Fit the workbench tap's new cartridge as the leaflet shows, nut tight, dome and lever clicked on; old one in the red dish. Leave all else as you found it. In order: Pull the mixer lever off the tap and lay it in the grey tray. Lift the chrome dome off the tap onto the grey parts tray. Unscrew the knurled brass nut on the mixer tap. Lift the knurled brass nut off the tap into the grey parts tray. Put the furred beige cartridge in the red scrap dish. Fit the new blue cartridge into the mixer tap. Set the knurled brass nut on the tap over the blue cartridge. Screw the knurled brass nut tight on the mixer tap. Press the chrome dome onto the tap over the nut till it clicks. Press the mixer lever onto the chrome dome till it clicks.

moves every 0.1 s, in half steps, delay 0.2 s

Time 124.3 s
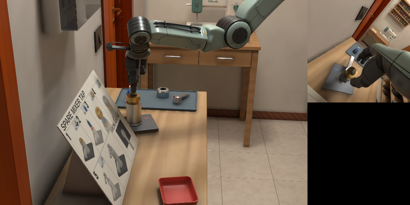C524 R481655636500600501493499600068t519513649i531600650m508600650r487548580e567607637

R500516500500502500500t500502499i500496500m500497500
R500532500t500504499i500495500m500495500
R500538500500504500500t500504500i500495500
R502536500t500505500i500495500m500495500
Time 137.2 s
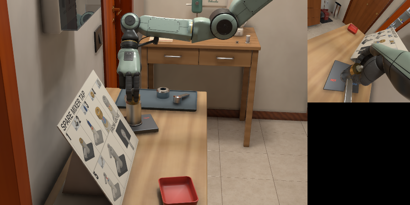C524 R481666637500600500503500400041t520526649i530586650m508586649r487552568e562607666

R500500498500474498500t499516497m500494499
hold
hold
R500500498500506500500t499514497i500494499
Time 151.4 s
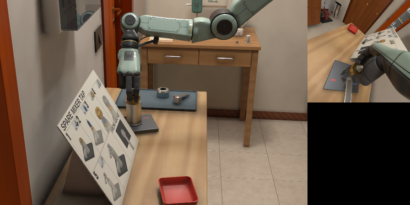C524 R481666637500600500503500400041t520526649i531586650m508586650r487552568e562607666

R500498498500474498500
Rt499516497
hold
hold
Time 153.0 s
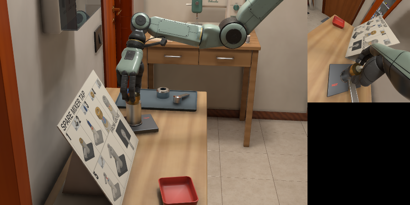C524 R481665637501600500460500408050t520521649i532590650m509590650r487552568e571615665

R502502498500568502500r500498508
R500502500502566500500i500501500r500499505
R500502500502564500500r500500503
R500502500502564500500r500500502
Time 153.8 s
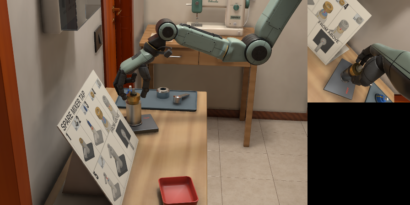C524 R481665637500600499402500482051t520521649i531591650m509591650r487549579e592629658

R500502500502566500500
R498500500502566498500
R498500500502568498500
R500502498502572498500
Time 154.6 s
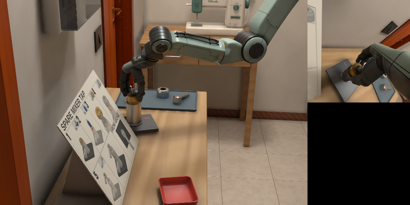C524 R481666637499600499436500577051t520521649i531591650m509591650r487549580e584623645

R500498500501562496500
R500498500501548496500
R500498500500530498500
hold
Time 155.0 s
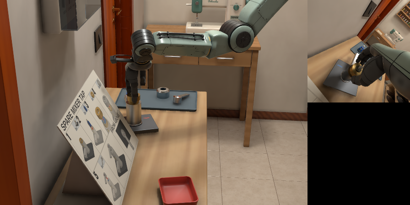C524 R481666636499600500488500599051t520521649i531591650m509591650r487549580e571611638

hold
hold
Rt500501500
Rt500504500i500497500m500496500
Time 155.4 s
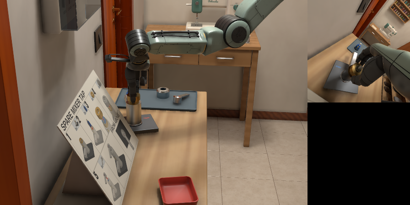C524 R481665636500600500497500600051t520521649i531591650m509591650r487549580e567606637

R500500500500498500500t500505500i500496500m500495500
R500500500500494500500t500505500i500496500
R502500500500490500500t499500500i500496500m499500500
R502500500500470500500t500505499i500499500m499497499r500500499
R500500500500446500500t500511498i499497500m500495499r500500497
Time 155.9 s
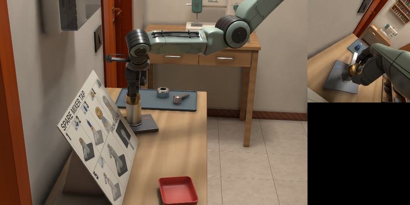C524 R481665636500600500495500600044t520524649i531588650m509588650r487549580e567607637

R500500500500436500500t501516497i499494499m500492498r500500496
R502500502500430502500
R500500502500426502500t500515497i499492499m500491498r500500497
R500500502500424502500r500500497
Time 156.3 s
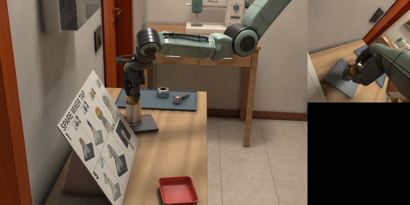C524 R481665636501600500461501592042t520526649i531587650m508587650r487549577e576616641

R500500502500426502500r500500497
R500500500500430502500t499516497r500501497
R500500500500432500500t499515497i499494499m500493498r500501497
R500500500498434500500
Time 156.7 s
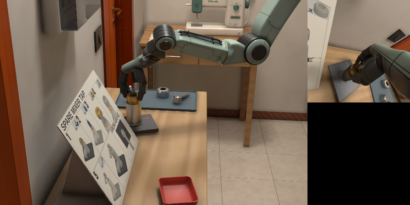C524 R481665637500600500421500561041t521526649i531586650m508586650r487549574e589626649

R500500502498436502500t499513498r500501497
R500500502498438502500i500495499m500494498
R498500500498438500500t499512498r500501498
R498500500498438500500r500501498
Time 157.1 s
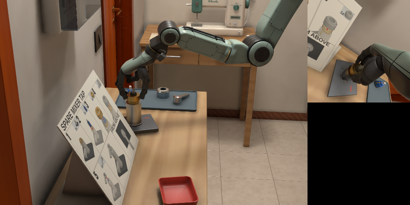C524 R481665637500600501400500508041t520526649i530586650m508586650r487550570e593629655

R498500502498438500500t499511498i499496499m500495498
R498500500498436500500t499510498
R498500500498434500500
R498500502498434498500t499512498
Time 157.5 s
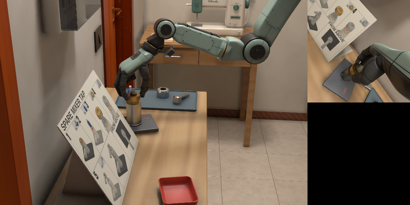C524 R481665637500600501408500461041t520526649i531586650m508586650r487551567e590628660

R498500500498432498500t499515497i500495499m500493498
R498500500498428500500t499516497i500494499
R498500500498426500500
R498500500498432498500i499494499
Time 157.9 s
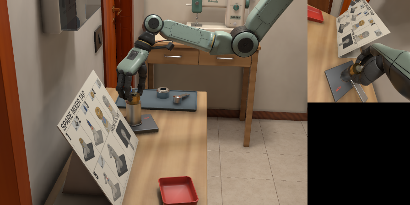C524 R481665637500600501439500420041t520526649i531586650m508586650r487551567e580622664

R498500500498440498500
R498500500500444498500
R498500498500446498500
R498500498500452498500
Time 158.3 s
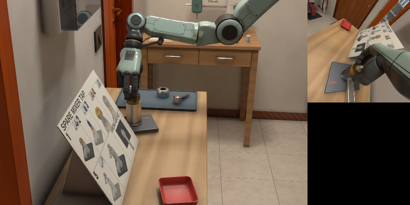C524 R481665637499600500487500401041t520526649i531586650m508586650r487551567e566611666

R498500498500460498500
R500500498500474498500
Rt498514497
hold
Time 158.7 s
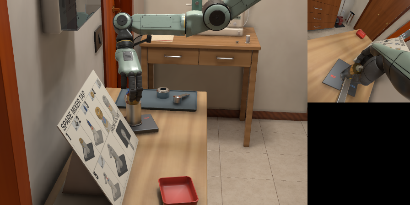C524 R481665637499600500524500403041t520526649i531586650m508586650r487551567e554597665

hold
R500498498500506498500t499509498i499496499m500496499
R500498498498512498500t500502500i500499500m500499500
R500498500498512500500t501500500i500501500m500501500
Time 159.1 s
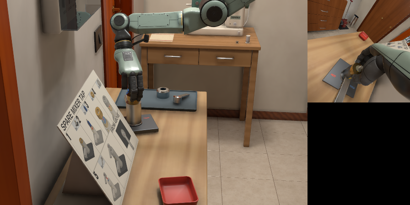C524 R481665637499600500528500404041t520526649i531586650m508586650r487551567e552595664

R500498500500514500500t501500500
R500500498500530498500t501500500i500501500m500501500
R500500498500546498500t500499500i500501500
R502500500500554500500t500497500i500504500m500503500
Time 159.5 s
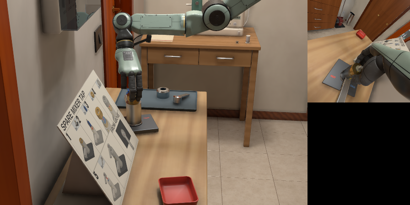C524 R481665637499600500519500402044t520524649i531587650m508587650r487551567e556599665

R502500500500558500500
R502502500500564500500i500502500
R500502500500572500500m500501500r500498505
R502502498500574500500r500498506
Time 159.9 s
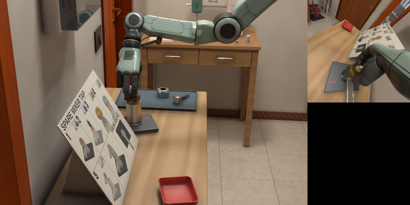C524 R481665637500600500479500402050t519521649i531590650m508590650r487551567e568612666

R502500498500570502500r500499506
R502500500500568502500t500501500r500499507
R500500500500566500500r500499506
R500502500502564500500r500499505
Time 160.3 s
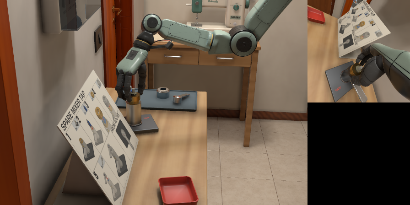C524 R481665637500600500431500427051t519521649i531591650m508590650r487549573e582623663

R500502498502564500500
R500502498502564500500
R500502500502564500500r500500501
R500500500502564500500
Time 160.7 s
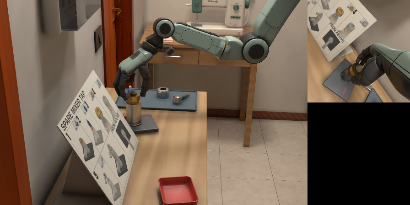C524 R481665637500600499405500470050t519521649i531591650m508591650r487548579e591628659

R500500500502564500500
R498502500502564500500
R498502498502566498500
R500500498502568498500
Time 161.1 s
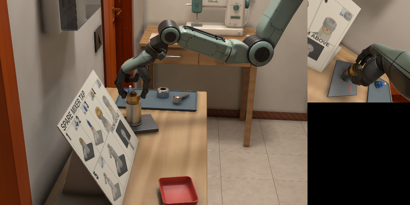C524 R481665637500600499402500519050t519522649i531591650m508591650r487548580e593629654

R500500500502572498500
R500502500502574498500
R500500498502574498500
R500500498502574498500
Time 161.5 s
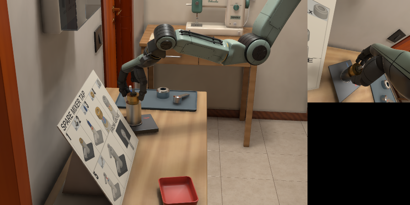C524 R481665637499600499425500567050t519522649i531591650m508591650r487548580e587625647

R500500500501574496500
R500498500501564496500
R500498500500548498500
R502498500500528498500
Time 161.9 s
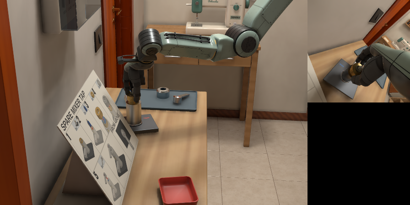C524 R481666636499600499473500596050t519522649i531591650m508591650r487548580e574614640

hold
R502498500500502498500
hold
Rt500501500
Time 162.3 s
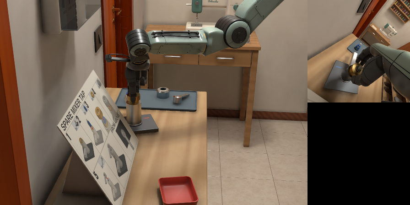C524 R481665636499600500497500600050t519522649i531591650m508591650r487548580e567606637

R500500500500498500500t500504500i499496500m500496500
R500500500t500505500i499495500m500495500
R500500500500496500500t500505500i500495500m500495500
R500500500500494500500t500501500i500499500m500498500
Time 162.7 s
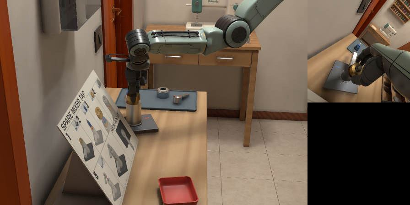C524 R481665636500600500497500600048t520523649i531590650m508590650r487548580e567606637

R500500500500478500500t500508498i500496499m500497498r500500498
R500500500500454500500t501516496i499493498m500493497r500500496
R500500500500440500500t501521495i499490498m500491497
R500500502500432502500r500500496
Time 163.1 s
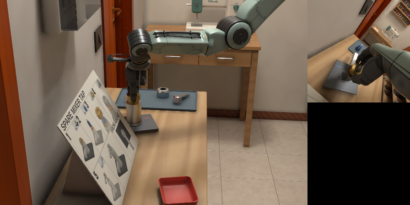C524 R481665636500600500488500599043t520525649i531587650m508587650r487548580e569609638

R500500502500428502500i499490498m500490498r500500497
R500498502500424502500r500500497
R500500502500426500500r500501497
R500500502500430500500
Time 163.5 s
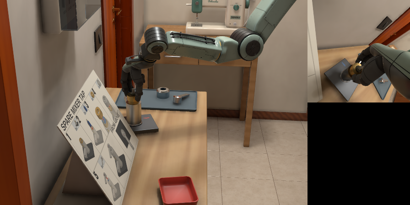C524 R481665636500600500447500585041t520526648i531586650m508586649r487548575e582621644

R500500500498430502500r500501497
R500500500498432502500
R500500502498436502500r500501497
R500500500498438500500
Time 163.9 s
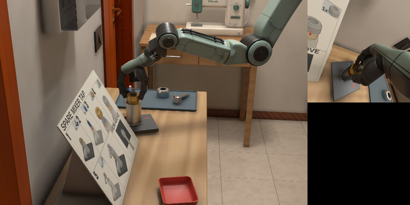C524 R481665636501600501410500544040t520526648i531586650m508586650r487549572e591628651

R498500500498438500500
R498500500498436500500r500502499
R500500500498436500500
R498500500498436500500
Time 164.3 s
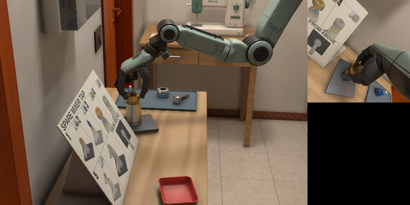C524 R481665637500600500401500489040t520526648i531585650m508586650r487550568e593629657

R498500500498436500500
R500500500498434500500
R500500500498432498500
R498500500500430498500
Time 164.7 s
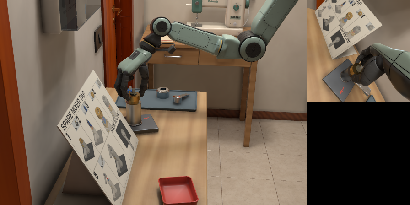C524 R481665637499600500418500443040t520526648i531585650m508585650r487552568e587626662

R498500500500428498500
R500500500498428498500
R500500500498436498500
R500500500500444498500
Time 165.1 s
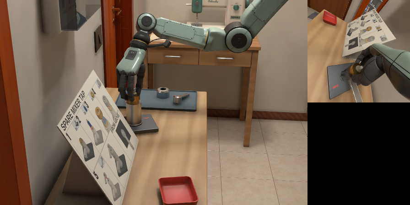C524 R481665637499600501459500409040t520526648i531585650m508585650r487552568e574618665

R500500500500446498500
R500500500500450498500
R500500498500458498500
R500498498500468498500
